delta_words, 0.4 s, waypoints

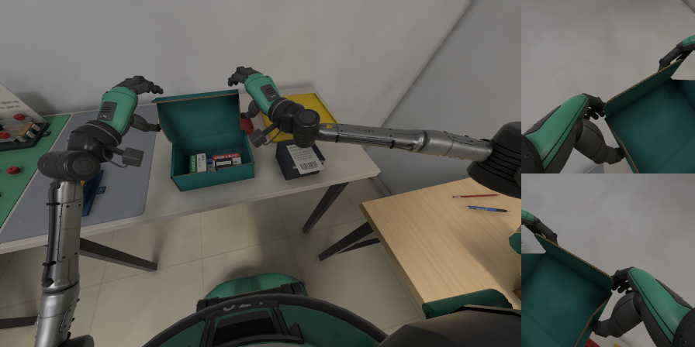R -53 268 441, -54 60 59, -32 -80 51, 70, tips 16 4 124, 21 89 125, 4 89 125, -12 90 122, -27 88 109. L -255 269 392, 21 60 77, -5 80 -60, 70, tips 16 -4 124, 21 -89 126, 4 -89 125, -12 -90 122, -27 -92 108. Base. Head -9 47. Camera 474, 2 81 58, 100 -2 0

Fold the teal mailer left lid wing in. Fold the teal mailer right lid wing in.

R left 9 down 5 away 3 tipnear 14 ccw 12 tipright 1 close 1t502500500i500500500m500500500r500500500l499503499 L right 7 down 6 away 8 tipnear 13 cw 12 tipright 5 close 1t502499500i500500500m500501500r500500500l500500500 B500500500
